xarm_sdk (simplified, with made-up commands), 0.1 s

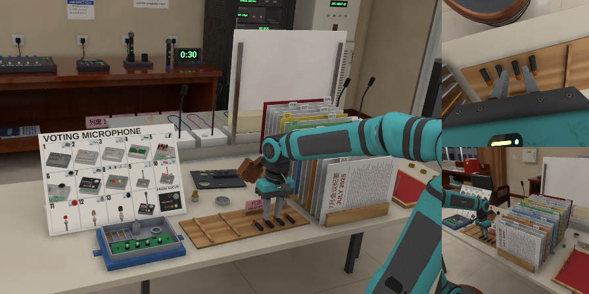R 389 202 51, 0 0 -100, -34 94 0, 30. Base. Camera -783 507 737, 92 -10 -37, -9 -99 7
arm.set_servo_cartesian([389.4, 201.6, 51.3, -179.9, -0.1, -160.1])
arm.set_gripper_position(231)
base.move(0.0, 0.0, 0.0)

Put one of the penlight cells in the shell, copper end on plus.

arm.set_servo_cartesian([393.3, 203.1, 49.4, -179.9, -0.2, -159.1])
